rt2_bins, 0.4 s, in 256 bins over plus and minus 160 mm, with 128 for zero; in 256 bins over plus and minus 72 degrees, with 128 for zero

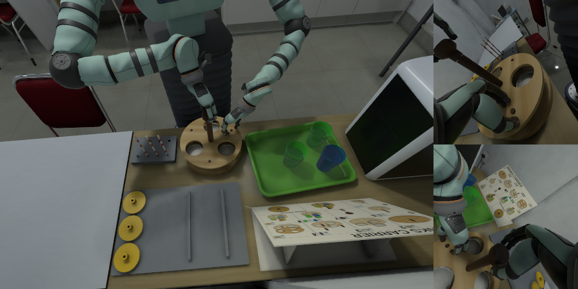R 387 -47 225, 0 0 -100, 99 17 -1, 40, tips 11 12 105, 20 65 105, 4 64 105. L 373 45 76, 0 -1 -100, -18 98 -1, 29, tips 13 -18 104, 18 -60 105, 4 -60 105. Base. Camera 829 -149 756, -51 14 -85, 34 94 -4

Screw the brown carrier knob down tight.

0 127 128 127 128 128 209 99 129 127 128 128 132 128 129 132 128 128 128 128 128 128 128 173 128 135 129 128 123 129 128 125 129 128 128 128
